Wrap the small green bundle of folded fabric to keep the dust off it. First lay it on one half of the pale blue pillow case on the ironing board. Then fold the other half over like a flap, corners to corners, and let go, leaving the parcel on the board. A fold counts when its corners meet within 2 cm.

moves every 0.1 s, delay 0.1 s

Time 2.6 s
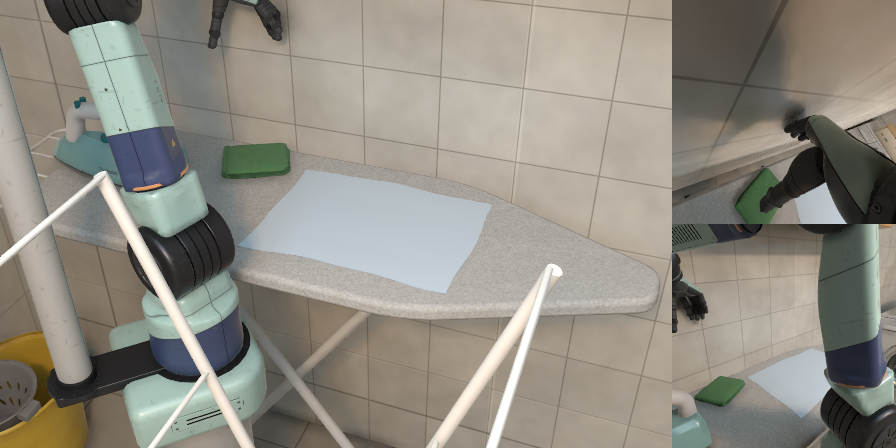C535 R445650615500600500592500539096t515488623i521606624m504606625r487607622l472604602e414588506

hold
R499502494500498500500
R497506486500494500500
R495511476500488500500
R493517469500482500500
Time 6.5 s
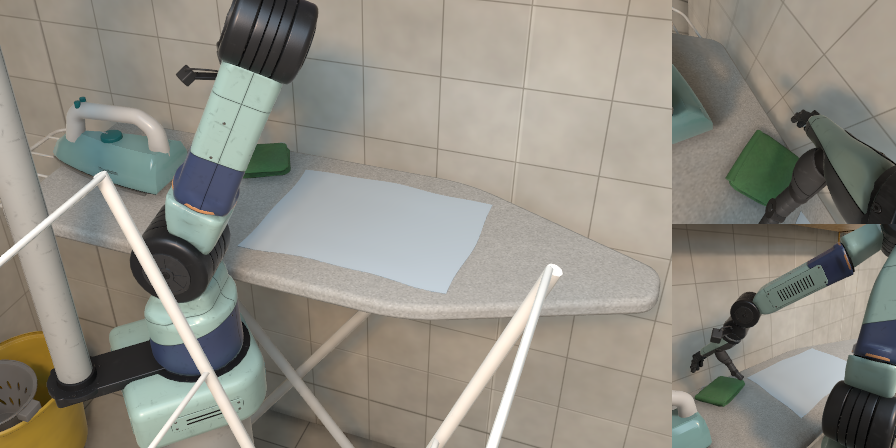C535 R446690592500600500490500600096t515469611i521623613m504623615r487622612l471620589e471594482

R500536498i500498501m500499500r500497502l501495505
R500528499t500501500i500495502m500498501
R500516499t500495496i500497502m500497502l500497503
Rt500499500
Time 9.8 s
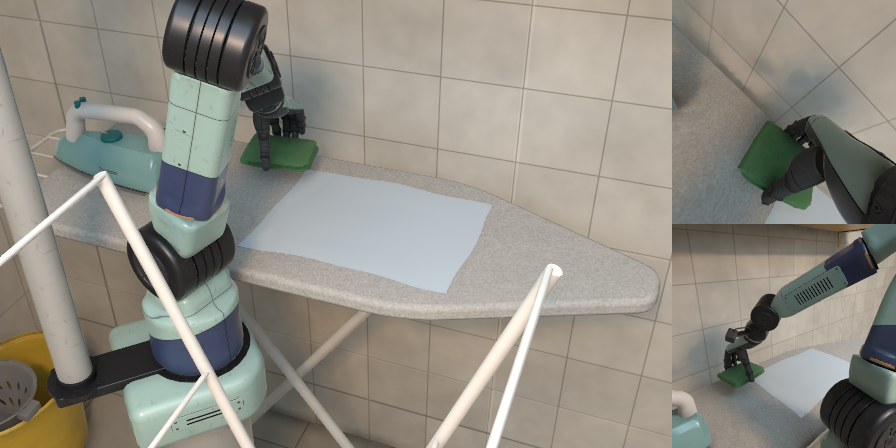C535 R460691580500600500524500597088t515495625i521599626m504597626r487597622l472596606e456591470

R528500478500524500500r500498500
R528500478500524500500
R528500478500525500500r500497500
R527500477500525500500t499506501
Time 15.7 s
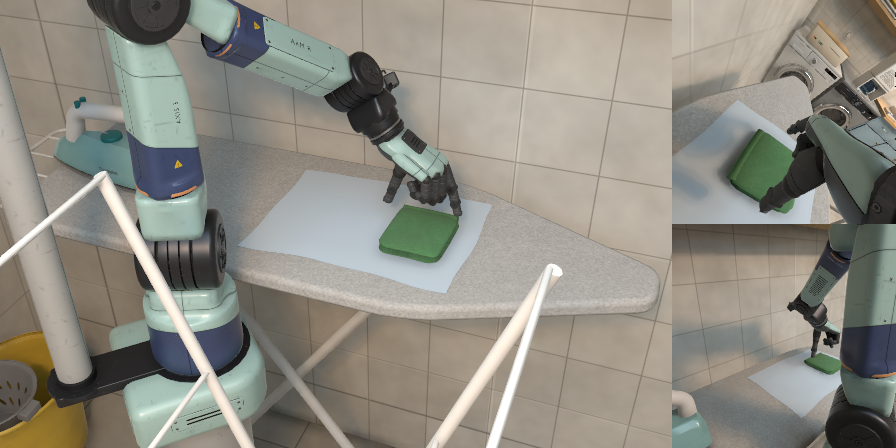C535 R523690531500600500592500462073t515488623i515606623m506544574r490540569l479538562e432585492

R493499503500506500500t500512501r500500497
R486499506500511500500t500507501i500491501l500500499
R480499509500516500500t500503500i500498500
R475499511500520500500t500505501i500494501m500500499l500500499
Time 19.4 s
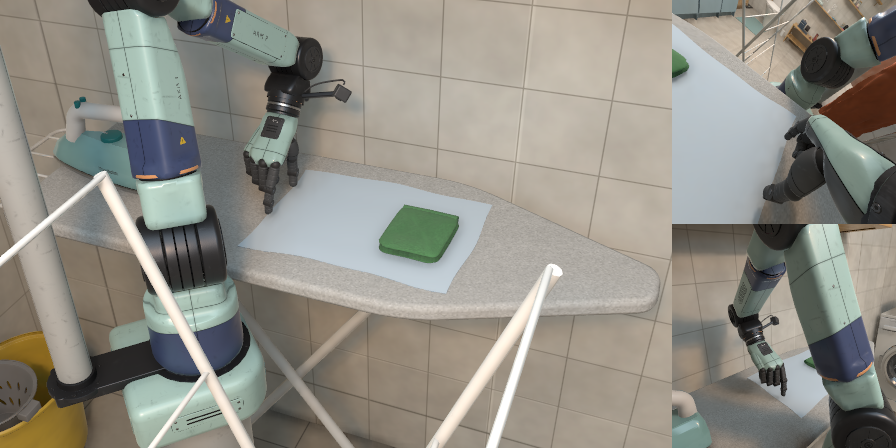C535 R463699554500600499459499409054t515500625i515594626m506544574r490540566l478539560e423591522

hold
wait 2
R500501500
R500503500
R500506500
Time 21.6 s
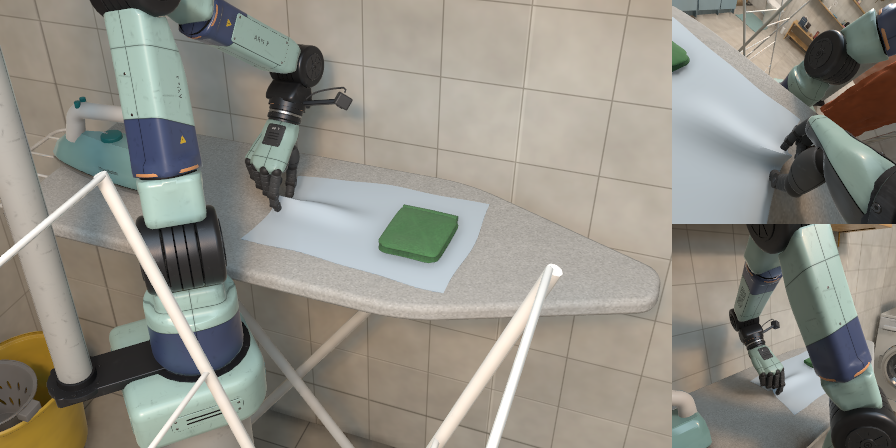C535 R463702554500600500458500409015t516525623i516565623m507544564r490541558l479540552e423592524

Rt500506499i500498500r499501499l500501499
R501502499t499500501i499502502r500501499l500501499
Rt499498501i499504502m500500501r500502500
Rt499498501m500499502r500501501l501500501
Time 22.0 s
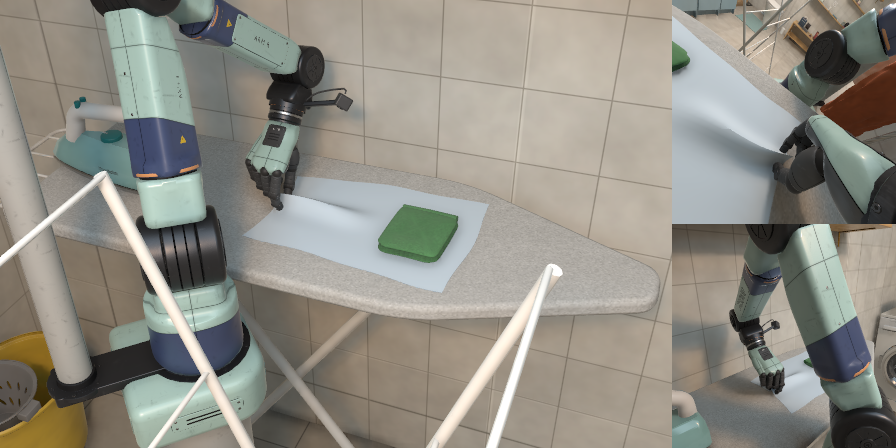C535 R464702554500600500458500409006t516532622i516562624m507545563r490542556l478542551e423592525

Rt500497501m500499504r500500503l501499503
Ri499503501m500499504r500499503
Rt500496501m500500504r500499503l500499503
Rt500496502i499503501m500500504r500499503l500499503
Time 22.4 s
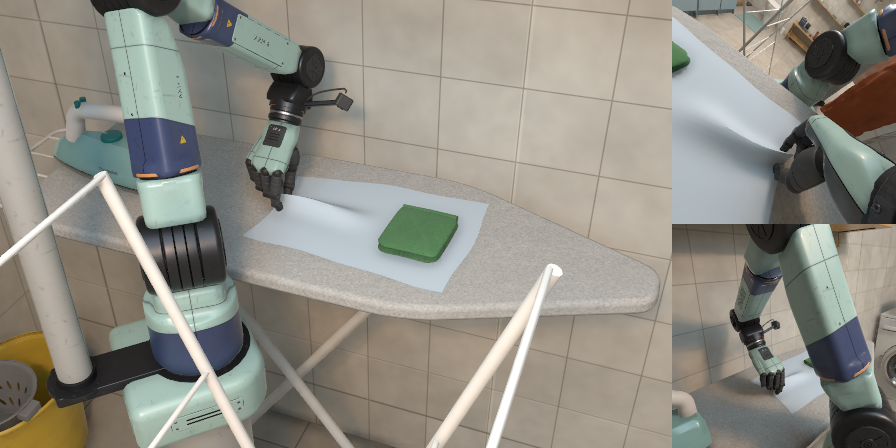C535 R464702554500600500458500409006t515532622i516563624m507544567r490542560l479541554e423592525

R500500500r500499503
Rm500500503l500499502
Rr500500502
Rt500497501
R500500500r500500501
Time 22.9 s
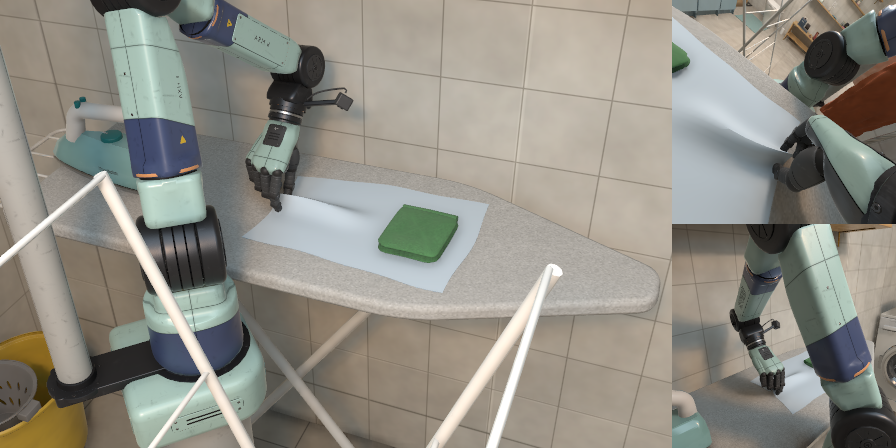C535 R464702554500600500458500409008t515532623i515565625m507543571r490541563l478539557e423592525

hold
hold
Ri500499500
R500500500
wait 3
Rt500499500
R500501500t500497500i500501500l501500501
R500503500500499500500t500491501i500508501m500500502r500500501
R500504500t500484501i500514501r500500502l500500502
Rt500482501i500515500m499500502
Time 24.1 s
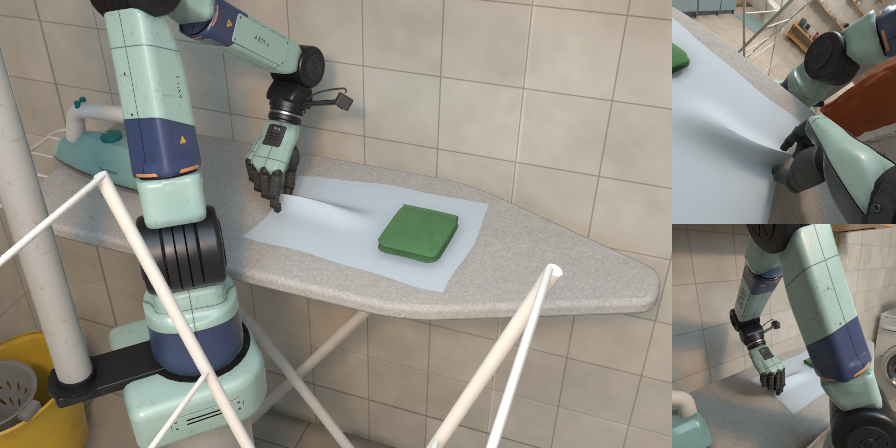C535 R464702554500600499459499409012t515529624i515568625m507543573r490541565l479539558e423592525

R500501501t500481501i500514500l500500501
R500496501t500481500i500512499m500500501
R500487501499499500500t500482500i500508500
R500474500499497501500i499500500
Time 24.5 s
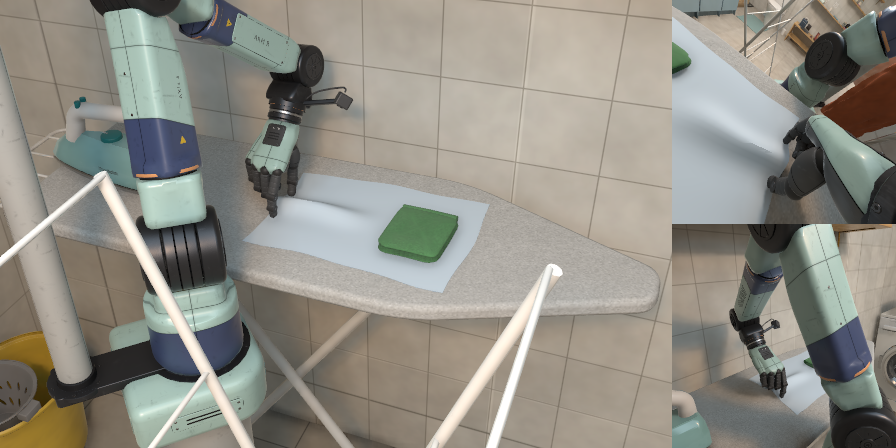C535 R464701554500600500459500409040t515509624i515585625m506543574r490541566l479539560e423592524

R500470500499492500500t500502500i500497500
R501477500500485500500t500507500i500496500
R501488500500480500500
R501495500500477500500
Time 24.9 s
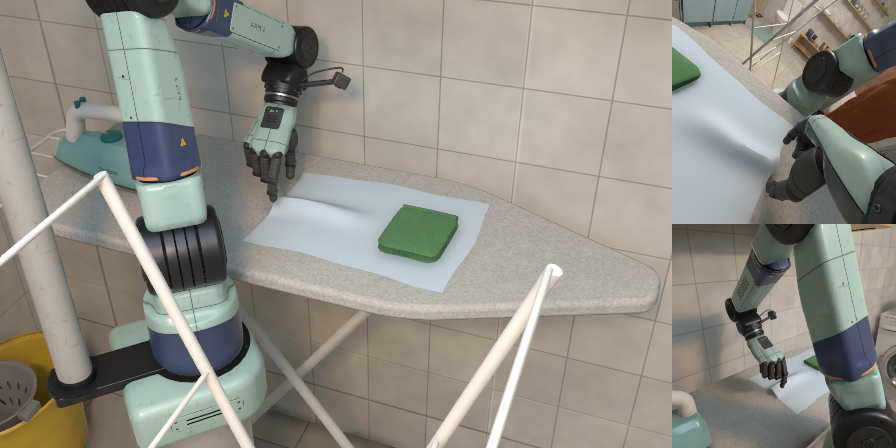C535 R464693554500600499469499405039t515509624i515583625m506543575r490541566l479539560e424590518

R501498500500477500500
R500499500500476500500
R501499500500476500500
R501499499500476500500
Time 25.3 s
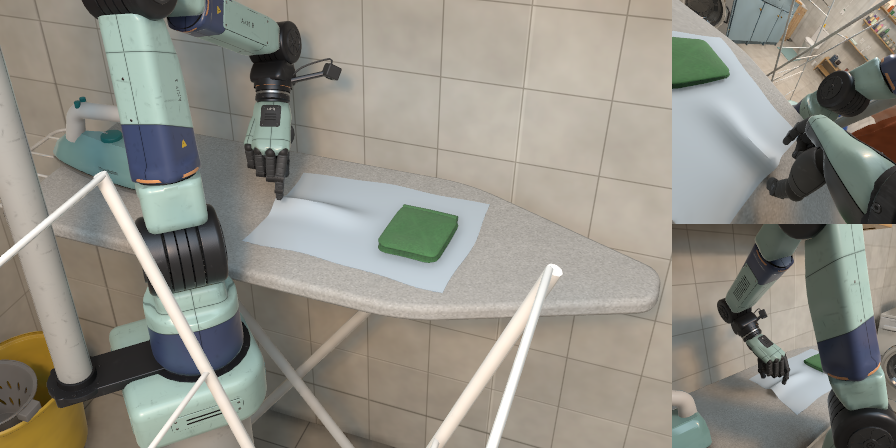C535 R464692554500600499496499400037t515511624i515582625m506543575r490541566l479539560e424588513

R501498499500476500500
R500499499500476500500
R501499500500476500500
R501499500500476500500
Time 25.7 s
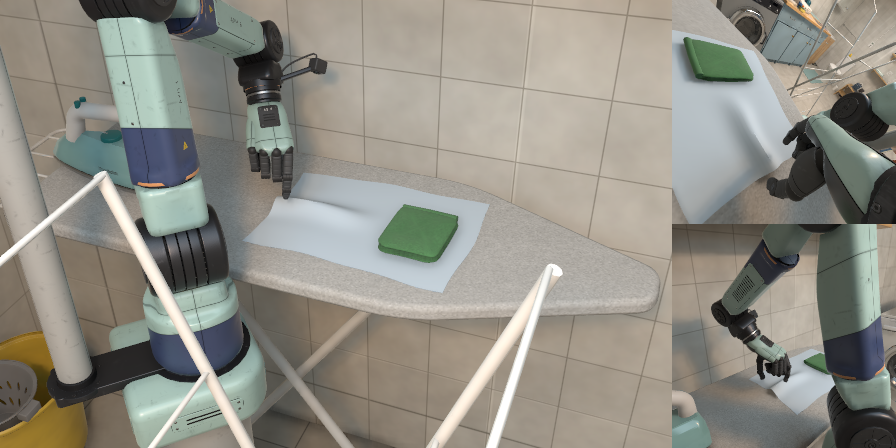C535 R464692554500600499523499403037t515511624i515582625m506543575r490541566l479539560e425587508

R501499500500477500500
R500498500500477500500
R500499500500477500500
R501499500500476500500
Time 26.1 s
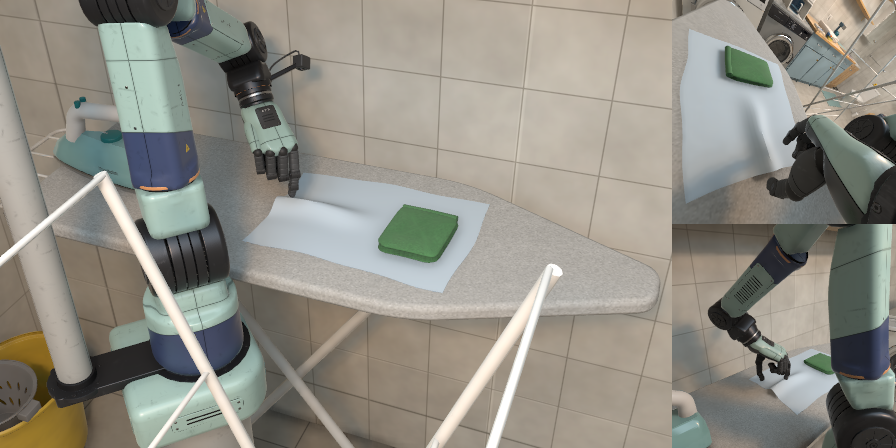C535 R465691554500600499548499412037t515511624i515582625m506543575r490541566l479539560e427586502

R501499499500476500500
R501498499500476500500
R501498499500476500500
R501498500501476500500
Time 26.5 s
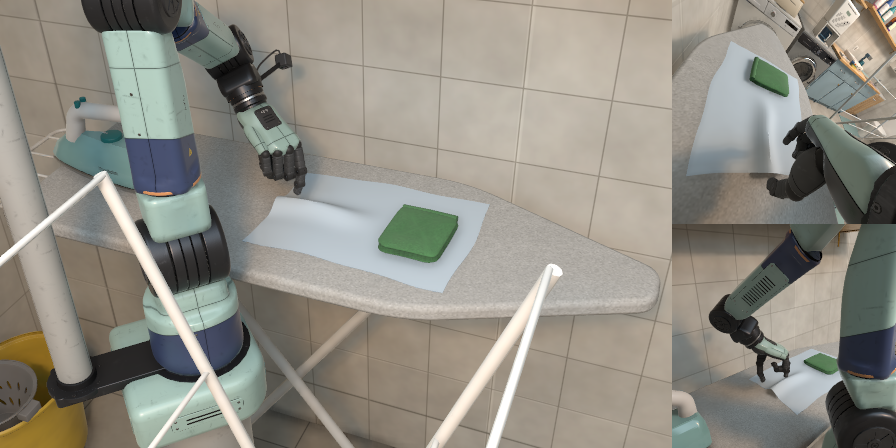C535 R465691553500600499571499429037t515511624i515582625m506543575r490541566l479539560e429585495

R501499500501476500500
R500499500501477500500
R499501500498479497500
R497505501496483492500
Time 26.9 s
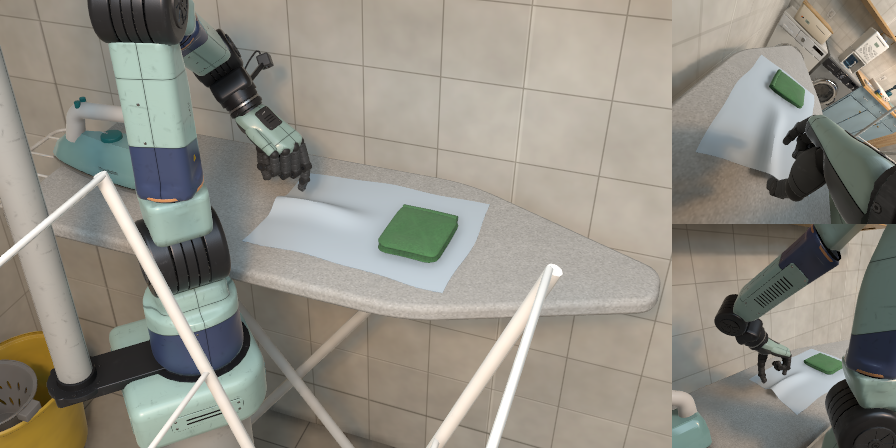C535 R465690553500600500587500451037t515511624i515582625m506543575r490541566l479539560e433585487

R495509502493489486500
R493513503492494482500
R493514503491498479500
R492515503491499479500e467505552
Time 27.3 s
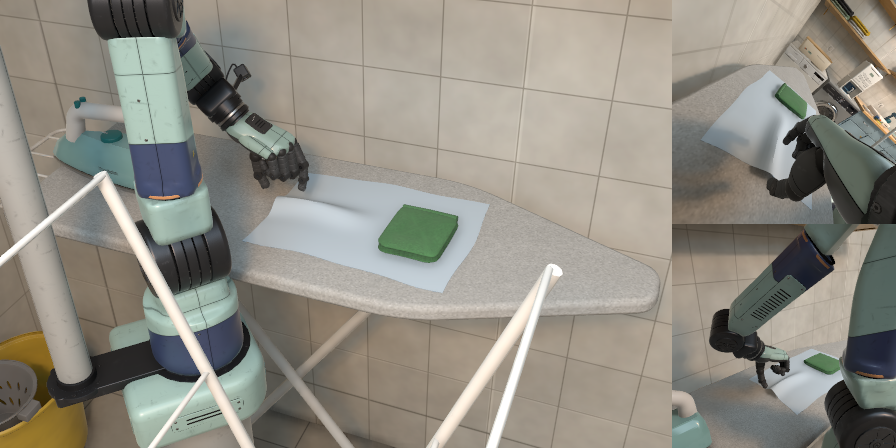C535 R464693554515599493591483463037t515511624i515582625m506543575r490541566l479539560e432585490

R493513503492500482500e467507547
R495510502494500486500
R497506501496500491500
hold
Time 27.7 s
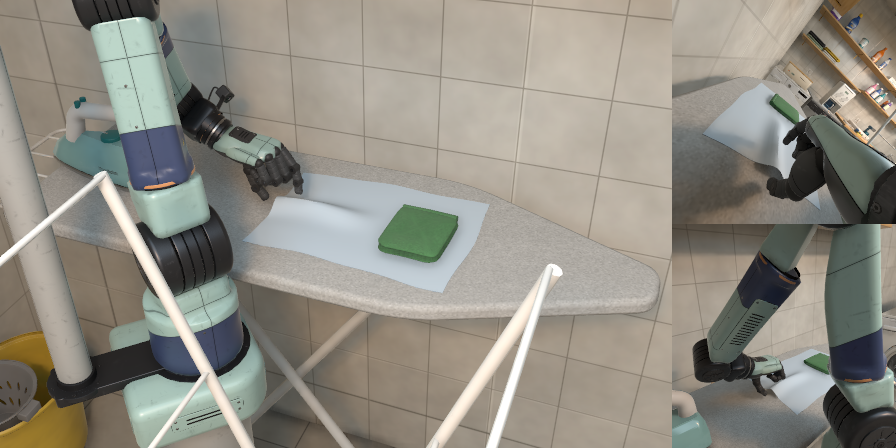C535 R463697554535592485586462466037t515511624i515582625m506543575r490541566l479539560e421587506

hold
R500501500
hold
hold
R504502498t500505500i500495500
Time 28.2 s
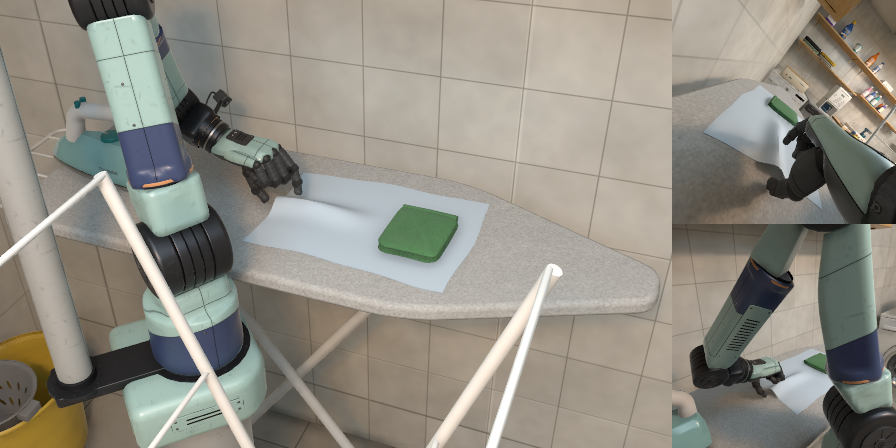C535 R463698554537591484585459466037t515511624i515582625m506543575r490541566l479539560e419588509

R507504495501501500500t500509500
R512504493t500504500i500495500
R513503493t500503500i500495500
R514501494t500503500
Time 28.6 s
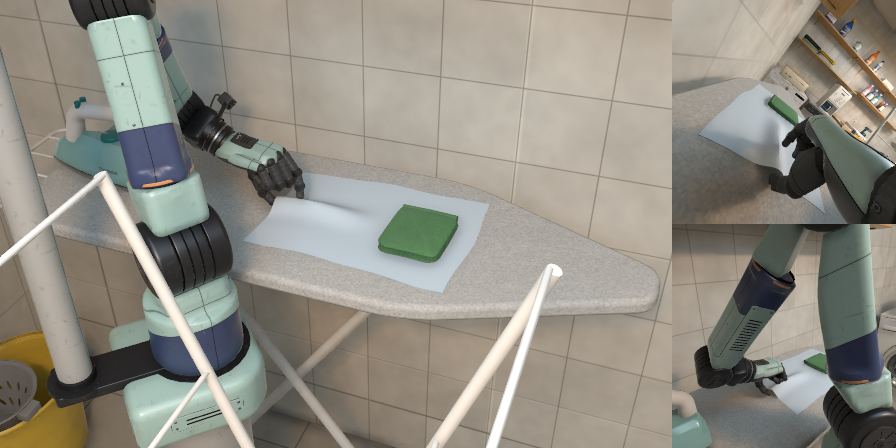C535 R465699553537592484585460465028t515517624i515577625m506543575r490541566l479539560e419588509

R513500494t500501500i500498500
R509500496t501510499i501490499m500500498r500500498l500500498
Rt501518496i502482496m500500497r500500497l501500497
Rt500502500i500498500m499500500r500499500l501500500
